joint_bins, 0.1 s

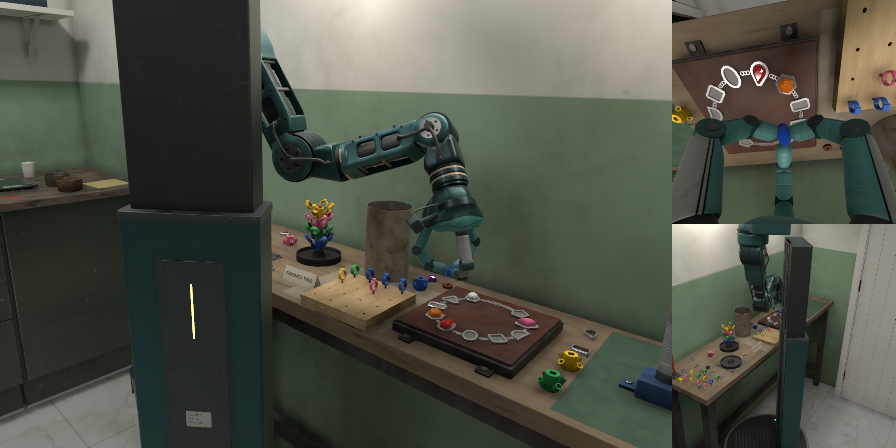R joints 109 23 87 -28 -84 -123, -110 -440 946, 8 -10 -99, 97 22 5, 16, tips 0 -17 136, 14 8 136, -14 8 136. Torso joints 791. Base. Camera -918 -278 1254, 96 5 -27, 6 -100 3

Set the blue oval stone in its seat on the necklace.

134 138 101 127 150 119 2 128 128 128 128 128 128 128 127 128 128 128 128 128
